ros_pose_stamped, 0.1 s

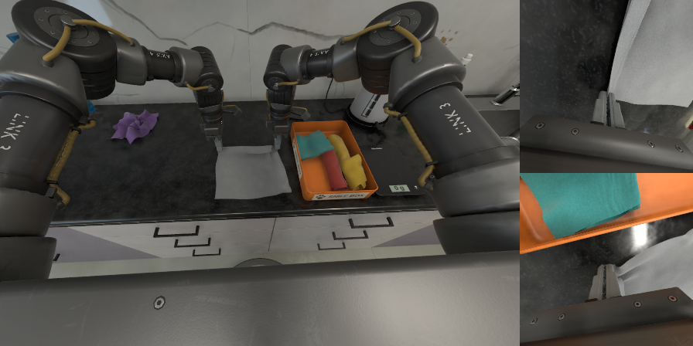R 581 -96 25, -14 1 -99, -99 0 14, 2. L 582 126 25, -14 0 -99, -99 0 14, 3. Base. Head -3 56. Camera 121 -4 523, 56 -3 -83, -5 -100 0
right_pose: {position: {x: 0.5813, y: -0.0959, z: 0.0252}, orientation: {x: 0.705, y: -0.706, z: -0.053, w: 0.048}}
right_gripper: {position: 0.0024}
left_pose: {position: {x: 0.5825, y: 0.1259, z: 0.0252}, orientation: {x: 0.706, y: -0.705, z: -0.048, w: 0.048}}
left_gripper: {position: 0.0028}
base: {forward: 0.0000, left: 0.0000, turn_left: 0.000}
head: {pan: -0.054, tilt: 0.979}

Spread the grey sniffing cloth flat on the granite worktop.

right_pose: {position: {x: 0.5815, y: -0.0958, z: 0.0260}, orientation: {x: 0.705, y: -0.706, z: -0.053, w: 0.048}}
right_gripper: {position: 0.0074}
left_gripper: {position: 0.0078}
